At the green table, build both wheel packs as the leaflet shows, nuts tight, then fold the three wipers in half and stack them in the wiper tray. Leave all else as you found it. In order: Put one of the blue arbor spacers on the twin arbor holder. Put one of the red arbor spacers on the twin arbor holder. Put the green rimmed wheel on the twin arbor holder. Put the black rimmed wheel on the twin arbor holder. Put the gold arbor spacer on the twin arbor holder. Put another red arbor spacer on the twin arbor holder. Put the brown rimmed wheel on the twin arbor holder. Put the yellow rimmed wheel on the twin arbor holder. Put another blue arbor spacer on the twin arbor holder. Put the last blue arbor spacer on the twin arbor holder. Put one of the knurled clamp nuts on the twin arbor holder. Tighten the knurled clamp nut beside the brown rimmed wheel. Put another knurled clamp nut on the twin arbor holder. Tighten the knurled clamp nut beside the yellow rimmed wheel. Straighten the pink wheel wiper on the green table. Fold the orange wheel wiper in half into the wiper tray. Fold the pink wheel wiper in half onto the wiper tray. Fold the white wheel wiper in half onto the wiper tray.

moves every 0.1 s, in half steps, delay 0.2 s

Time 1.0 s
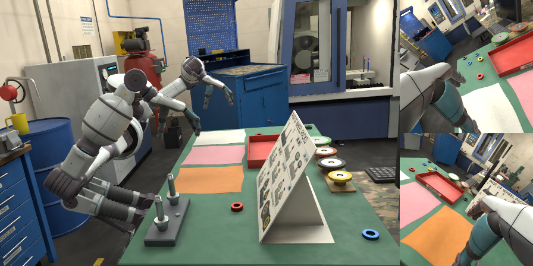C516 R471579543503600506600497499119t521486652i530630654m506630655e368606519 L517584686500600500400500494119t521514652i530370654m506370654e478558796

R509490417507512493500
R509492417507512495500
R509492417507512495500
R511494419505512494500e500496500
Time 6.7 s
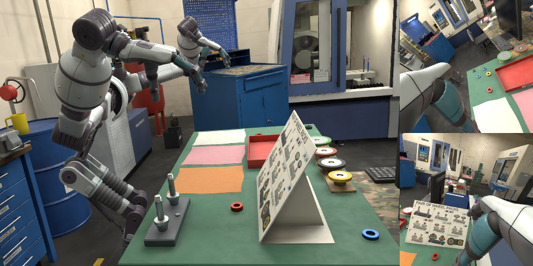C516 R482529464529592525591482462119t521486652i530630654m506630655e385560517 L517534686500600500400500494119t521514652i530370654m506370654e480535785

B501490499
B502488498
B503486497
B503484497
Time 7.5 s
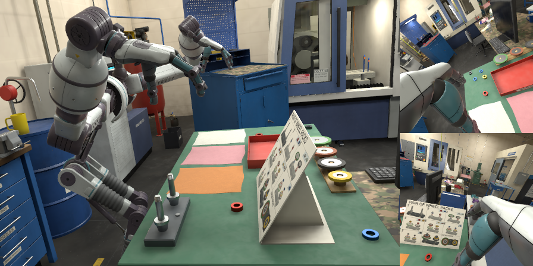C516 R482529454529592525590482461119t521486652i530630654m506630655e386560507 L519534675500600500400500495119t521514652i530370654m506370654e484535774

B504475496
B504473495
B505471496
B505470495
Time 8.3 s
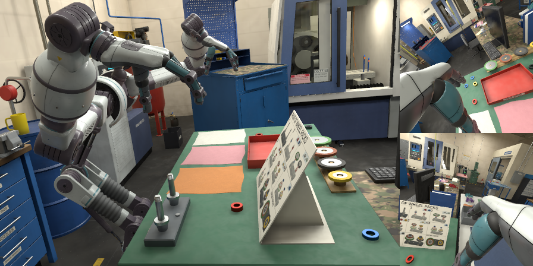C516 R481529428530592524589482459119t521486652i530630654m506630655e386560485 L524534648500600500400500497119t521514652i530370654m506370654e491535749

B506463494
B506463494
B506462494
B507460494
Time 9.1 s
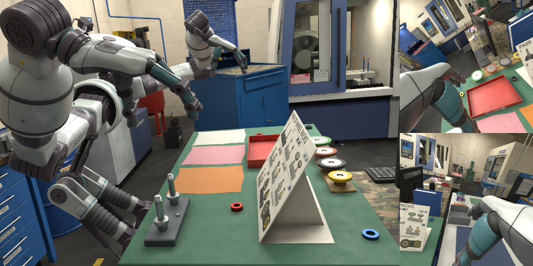C516 R478528393530592523588482456119t521486652i530630654m506630655e386560453 L529534612500600500400500501119t521514652i530370654m506370654e500535713

B507457493
B507457493
B507458493
B507458493
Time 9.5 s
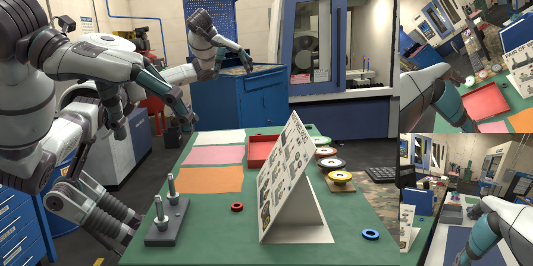C516 R476529374531592522587482454119t521486652i530630654m506630655e385560435 L531534591500600500400500503119t521514652i530370654m506370654e504535693

B507457493
B507457493
B507458493
B507459493
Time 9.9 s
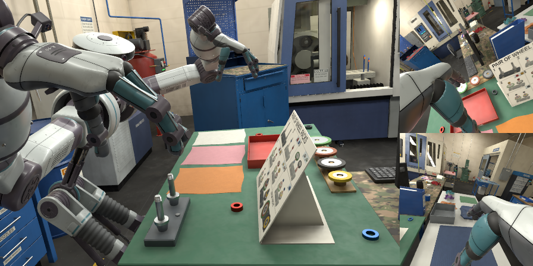C516 R474529353531592522586482452119t521486652i530630654m506630655e384560416 L533534569500600500400500505119t521514652i530370654m506370654e508535672

B507459494
B507460494
B506461494
B506461493
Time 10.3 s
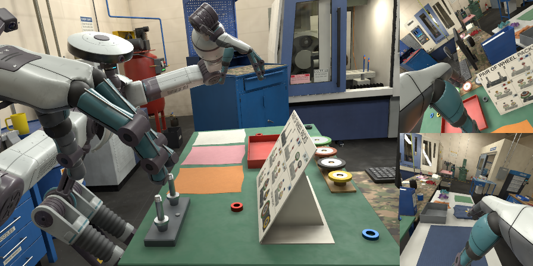C516 R471529334532592521585482450119t521486652i530630654m506630655e382560399 L535534549500600500400500507119t521514652i530370654m506370654e512535652

B506462494
B506463494
B506465494
B506466494
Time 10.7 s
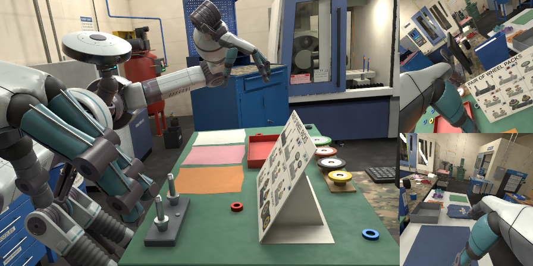C516 R468529316532592521584482449119t521486652i530630654m506630655e381560382 L536534529500600500400500509119t521514652i530370654m506370654e515535633

B506467495
B505468495
B505470495
B505472495
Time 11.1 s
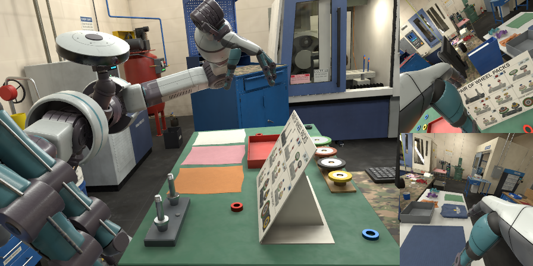C516 R466529300533592520583482448119t521486652i530630654m506630655e379560367 L537534512500600500401500510119t521514652i530370654m506370654e517535616

B504474496
B504475496
B504477496
B504478496
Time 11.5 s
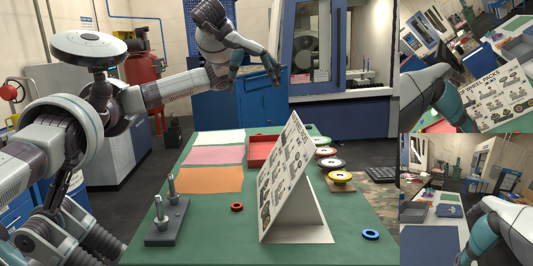C516 R463529286533592520583482446119t521486652i530630654m506630655e377560355 L537534497500600500401500512119t521514652i530370654m506370654e519535602

B503480497
B503482497
B503485498
B502487498
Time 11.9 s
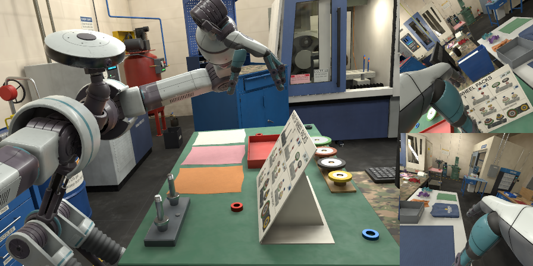C516 R461529276533592519582482446119t521486652i530630654m506630655e376560346 L537534486500600500401500513119t521514652i530370654m506370654e520535591

B502489498
B501491498
B501493499
B501495499
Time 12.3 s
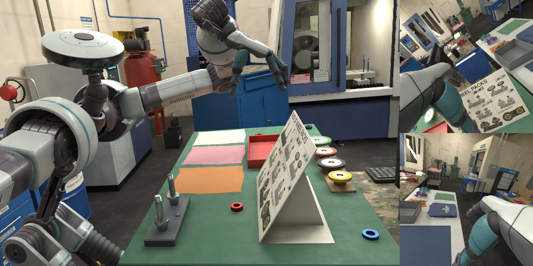C516 R460529270533592519582482445119t521486652i530630654m506630655e375560340 L537534480500600500401500514119t521514652i530370654m506370654e521535584

B501497500
hold
hold
hold
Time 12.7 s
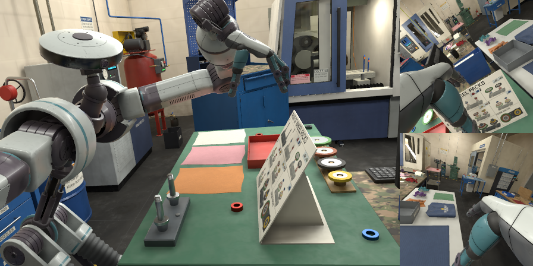C516 R459529267533592519581482445119t521486652i530630654m506630655e375560338 L537534477500600500401500514119t521514652i530370654m506370654e521535582

hold
hold
hold
hold
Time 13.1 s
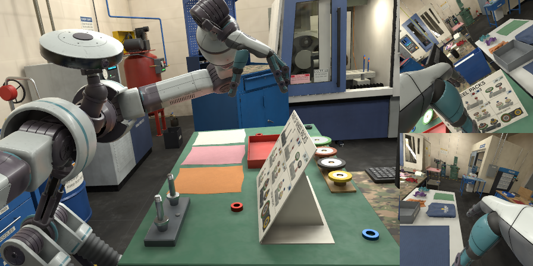C516 R459529267533592519581482445119t521486652i530630654m506630655e375560338 L537534477500600500401500514119t521514652i530370654m506370654e521535582

hold
hold
Ri498500500m500484500
Ri495500500m500452488
Ri493500499m502432459
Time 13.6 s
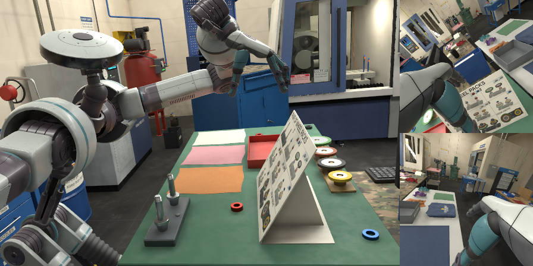C516 R459529267533592519581482445119t521486652i530630654m506629655e375560338 L537534477500600500401500514119t521514652i530370654m506370654e521535582

Ri494500499m503447443
Rm503476455
hold
hold
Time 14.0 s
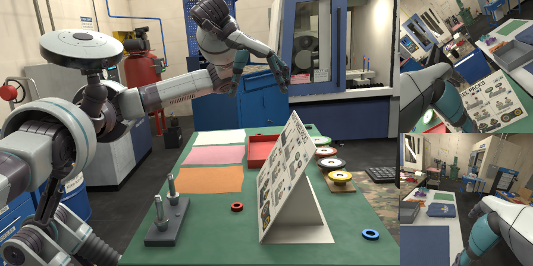C516 R459529267533592519581482445086t521486652i522629653m508556605e375560338 L537534477500600500401500514119t521514652i530370654m506370654e521535582

hold
R510504509499496501500t500502501i500498501
R521508521499492501500
R536512535496488502500
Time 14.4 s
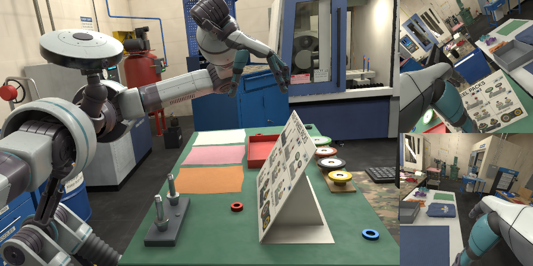C516 R459529267533592519582482445085t521486652i522629653m509554593e375560338 L537534477500600500401500514119t521514652i530370654m506370654e521535582

R546516544496486502500t500503501i500497501
R557520556495482503500
R566524564495478503500i500499500
R569524567493476502500t500502500i500499500
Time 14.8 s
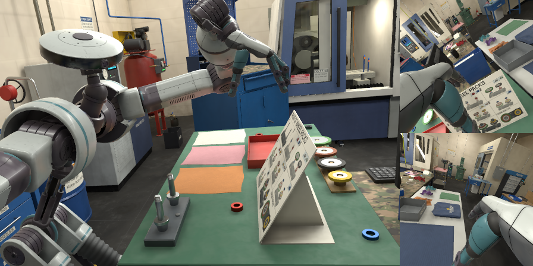C516 R467532275530594519586482453080t522489653i522626654m509554593e375562338 L537534477500600500401500514119t521514652i530370654m506370654e521535582

R569524567493476502500t500507502i500493502m500500498
R569524567495476503500t499500500i500497501m500500499
R569524567495476503500t500502500i500496500
R569524567495478503500t500501499i500498499m500500501
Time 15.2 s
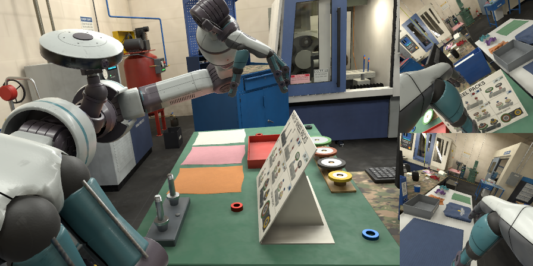C516 R481537289524595518593482469073t522494654i522622655m509554592e375562338 L537534477500600500401500514119t521514652i530370654m506370654e521535582

R569524567495478503500i500500499
R569524567493476502500t500503499i500503498
R568524568493476502500t499504500i499503498
R568524568495478503500t499505500i499500498
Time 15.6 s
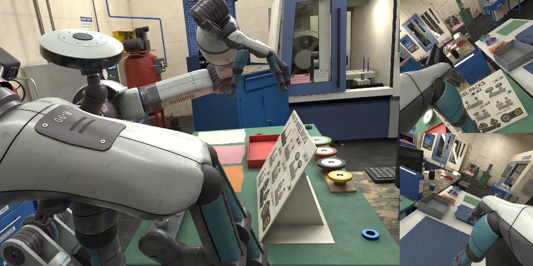C516 R495542303518597517598484486068t522496653i522614657m509554593e377558338 L537534477500600500401500514119t521514652i530370654m506370654e521535582

R569524567495478503500t500508501i500502499m500500499
R571524568493476502500t501519501i501489501m500500496
R569524567493476502500t500501500i500507499m499500500
R569522567493476502500t500499499i500505498m500500502
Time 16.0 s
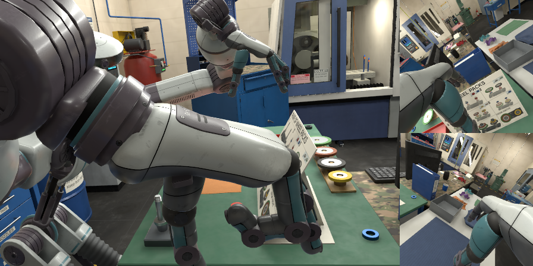C516 R508547317513598514599486503060t521504654i521614656m509554592e381550337 L537534477500600500401500514119t521514652i530370654m506370654e521535582

R569524567495478503500t500497499i500503498
R569524570495478503500t500502500i500494499e546446506
R569524570493478502500t500504500i500491500e553452507
R571526568493476502500t500506500i500497500m500500499
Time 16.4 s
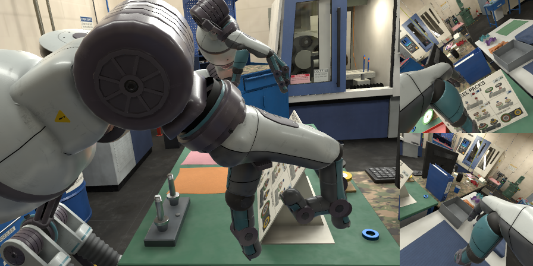C516 R522552331508599511597490520057t522507653i522614655m509554593e388538338 L537534477500600500401500514119t521514652i530370654m506370654e521535582

R569524567493476502500t501517499i501488500m500500496
R568524568493478502500t499500500i500500499m499500500
R568524568495478503500t500497499i500498500m500500501
R566526567495478503500t499497494i499498494
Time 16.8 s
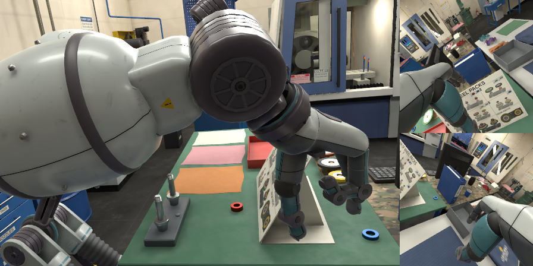C516 R536557345504600507593494537040t522519653i522603655m509554591e400527340 L537534477500600500401500514119t521514652i530370654m506370654e521535582

R565530568493476502500t500507498i500491500m500500499
R562532569493476502500t501517500i502482499m500500497
R561532570493478502500t500497500i500500495m500500501
R559534569496482502500t500495494i500504492
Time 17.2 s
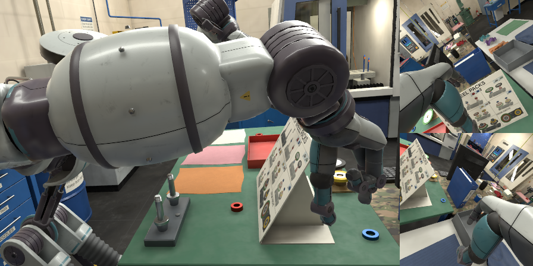C516 R549563359501600502585498552037t522519650i522598653m508554592e415519344 L537534477500600500401500514119t521514652i530370654m506370654e521535582

R556538569500484500500t500493493i500507492
R555542568501484499500t500500493
R552544568501486499500t500504498i500497499m500500498
R549544568500486500500t498501498i500500499m500501500
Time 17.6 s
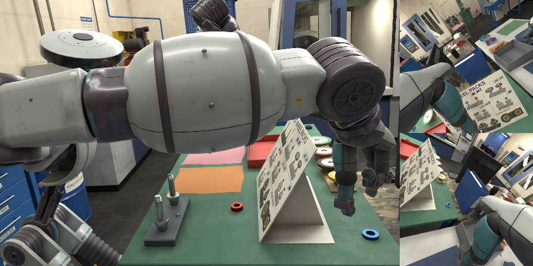C516 R562570374500600500577500563038t522518645i523597644m509554593e431515350 L537534477500600500401500514119t521514652i530370654m506370654e521535582

R551544569499486499500t500500499i500501500
R549546571499486499500t501502499i500498500m500500499
R548548569501486499500t501500498i500500498m500499500
R548548569501484499500t501500500i500499499
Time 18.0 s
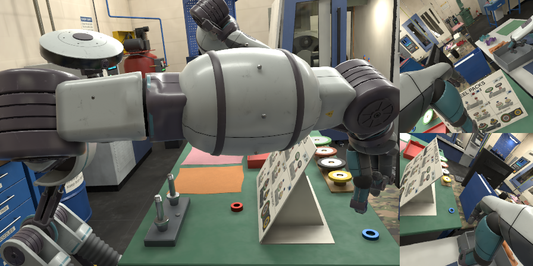C516 R572580388500600500570501571036t522520643i523597644m509555593e444516356 L537534477500600500401500514119t521514652i530370654m506370654e521535582

R549550568501484499500t501503500i501497499m500500498
R549548568500486500500t501500498i500500499m500500501
R548548569500486500500i500501498m500500501e563544535
R549548571500486500500t500499500i500500499m500500501e565548539
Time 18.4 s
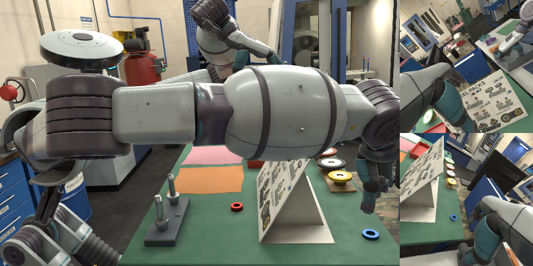C516 R582590403500600500562500578032t523522642i523594642m509554591e458520363 L537534477500600500401500514119t521514652i530370654m506370654e521535582

R548550567501486499500t500499499i500501499
R543542563500486497500
R537536554499488499500i500501500
R529526542500492500500t500500499i500500499
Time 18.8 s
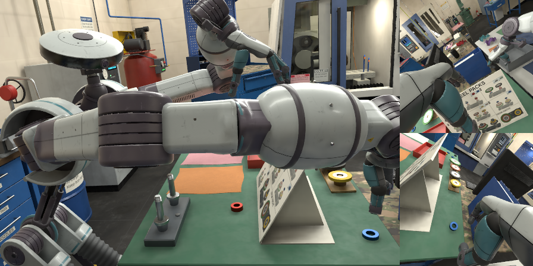C516 R592600417499600500554500584034t523521640i523595640m509554593e472528372 L537534477500600500401500514119t521514652i530370654m506370654e521535582

R520520529501494499500
R509510514
hold
R499498499
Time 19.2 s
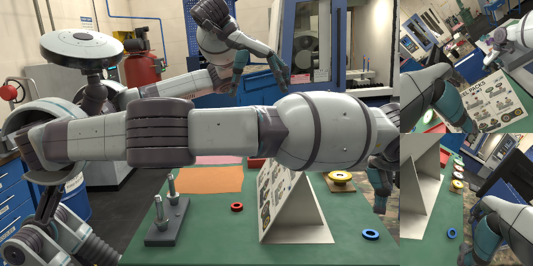C516 R598605425500600500548500588034t523521639i523596639m509554593e480533380 L537534477500600500401500514119t521514652i530370654m506370654e521535582

hold
R500502500
R502508504
R500514508t500501499i500499500
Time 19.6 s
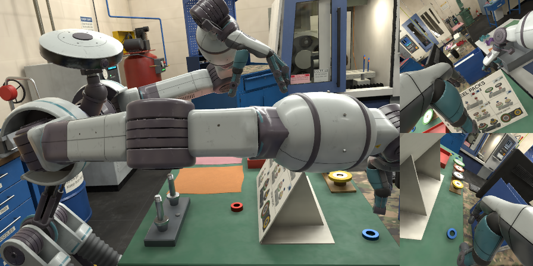C516 R598605425500600500548500588034t523521639i523596639m509554593e480533380 L537534477500600500401500514119t521514652i530370654m506370654e521535582

R502524515
R503532521t501500500
R503542527t500500499i500500499
R502546528t501500500i500499500
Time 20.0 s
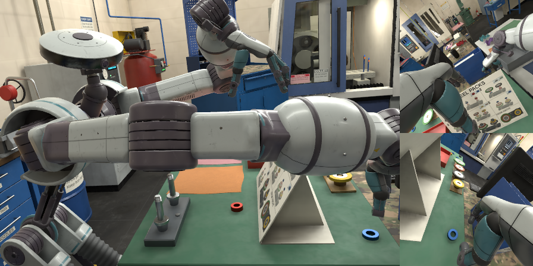C516 R598609428500600500548500588033t523522638i523595639m509554593e481534381 L537534477500600500401500514119t521514652i530370654m506370654e521535582

R501550525t500500499i500500499
R503550521
R501548514
R502540507
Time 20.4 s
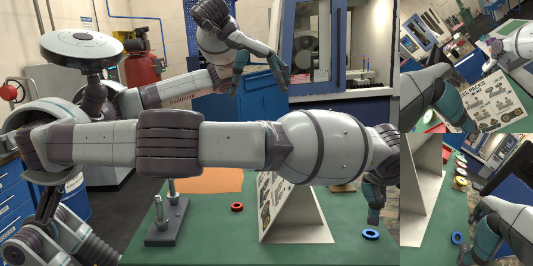C516 R598618433500600500548500588032t524522637i524594639m509554593e483538382 L537534477500600500401500514119t521514652i530370654m506370654e521535582

R500532503
R500522500
R500512500
hold
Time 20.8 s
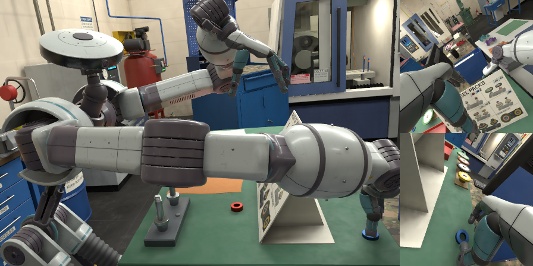C516 R599626435500600500548500588033t524522637i524595638m509554593e485543384 L537534477500600500401500514119t521514652i530370654m506370654e521535582

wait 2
R500502500
R501506499
R500512497
R500512500
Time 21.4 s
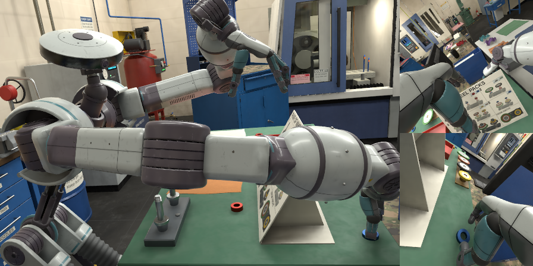C516 R599627435500600500548500588033t524522637i524595638m509554593e485544384 L537534477500600500401500514119t521514652i530370654m506370654e521535582

R500512500
R500510500
R500510500
R500506500
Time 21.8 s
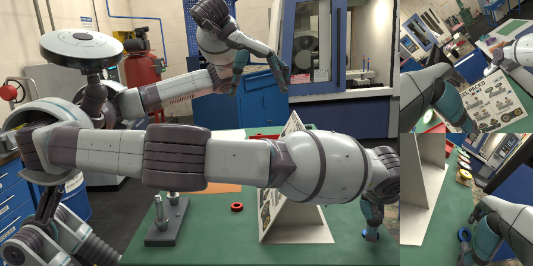C516 R599630434500600500548500587033t524522637i524595638m509554593e485545384 L537534477500600500401500514119t521514652i530370654m506370654e521535582

R500506500
R500506500
R500506500
R500504500
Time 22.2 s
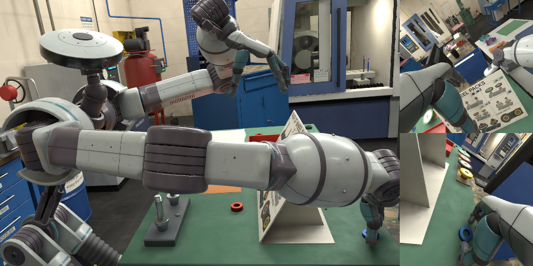C516 R599631434500600500548500587033t524522637i524595638m509554593e485546384 L537534477500600500401500514119t521514652i530370654m506370654e521535582

R500504500
R500506500
R499506501
R499506501
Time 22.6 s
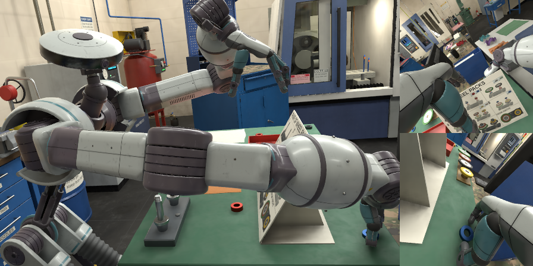C516 R599632434500600500548500587033t524522637i524595638m509554593e485547384 L537534477500600500401500514119t521514652i530370654m506370654e521535582

R500506500
R500500500
hold
hold
hold
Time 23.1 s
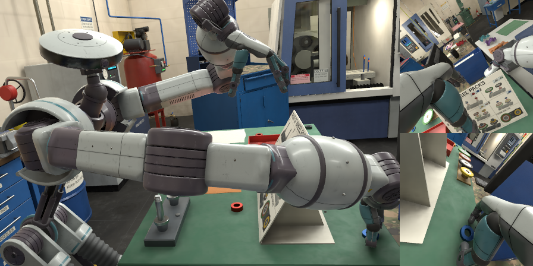C516 R598633434500600500548500587033t523522637i524595638m509554593e485547384 L537534477500600500401500514119t521514652i530370654m506370654e521535582

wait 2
Rt501501498i501498498
Rt501505497i501495497
hold
Rt500504498i500496499
Rt500502499i501495500
